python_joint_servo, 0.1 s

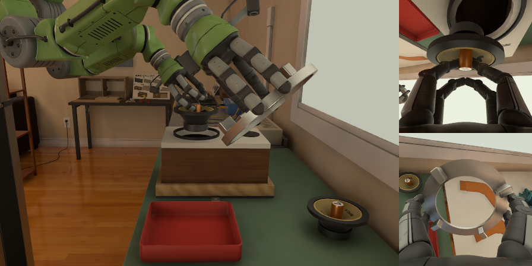R joints 38 -26 65 76 157 80 -136, 499 -529 325, 56 -45 -70, -36 -89 29, 126, tips 19 -81 142, 18 82 142, -18 82 141, -18 -81 143. L joints -34 -18 30 100 20 -76 -67, 496 -80 261, 61 -40 -68, 54 84 0, 19, tips 19 17 145, 18 -18 145, -18 -5 141, -18 5 141. Torso joints 844. Base. Camera 325 -914 395, 20 95 -25, 98 -20 2
right.servo_j([0.669, -0.458, 1.127, 1.321, 2.739, 1.403, -2.376])
right.gripper.move(0.126)
right.move_thumb(0.019, -0.081, 0.142)
right.move_index(0.018, 0.082, 0.142)
right.move_middle(-0.018, 0.082, 0.141)
right.move_ring(-0.018, -0.081, 0.143)
left.servo_j([-0.599, -0.319, 0.529, 1.740, 0.353, -1.330, -1.174])
left.gripper.move(0.019)
left.move_thumb(0.019, 0.017, 0.145)
left.move_index(0.018, -0.018, 0.145)
left.move_middle(-0.018, -0.005, 0.141)
left.move_ring(-0.018, 0.005, 0.141)
torso.move(0.844)
base.move(0.000, 0.000, 0.000)

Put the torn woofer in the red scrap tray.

right.servo_j([0.670, -0.460, 1.127, 1.322, 2.740, 1.403, -2.377])
right.move_thumb(0.019, -0.067, 0.147)
right.move_index(0.018, 0.059, 0.150)
right.move_middle(-0.018, 0.063, 0.148)
right.move_ring(-0.018, -0.057, 0.151)
left.servo_j([-0.694, -0.265, 0.534, 1.686, 0.343, -1.338, -1.155])
left.gripper.move(0.004)
left.move_thumb(0.018, -0.015, 0.128)
left.move_index(0.018, 0.026, 0.117)
left.move_middle(-0.018, 0.024, 0.121)
left.move_ring(-0.018, -0.024, 0.121)
